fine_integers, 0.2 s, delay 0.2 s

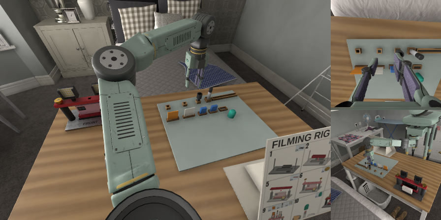R 756 -259 146, 0 0 -100, 6 -100 0, 40. Base. Head -12 46. Camera 235 -16 531, 68 -14 -72, -20 -98 0
75616,-25857,14620,-31364,-864,55,4041,0,0,0,-2024,7977

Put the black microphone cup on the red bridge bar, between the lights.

75478,-30887,10565,-31369,-863,45,4041,-2,-11,0,-2030,7976
